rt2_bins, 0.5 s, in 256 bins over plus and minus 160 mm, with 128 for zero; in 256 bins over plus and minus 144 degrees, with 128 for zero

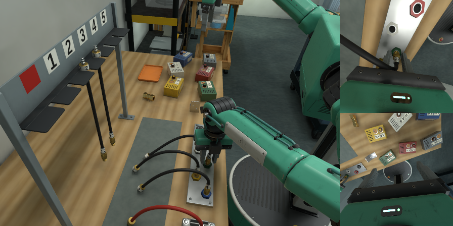R 571 -74 1115, 0 0 -100, 0 -100 0, 110. L 410 416 844, 0 1 -100, -91 -41 -1, 30. Camera 379 922 1450, 25 -72 -64, -93 -35 4

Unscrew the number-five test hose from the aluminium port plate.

0 128 128 128 128 128 128 0 128 128 128 128 128 140 255
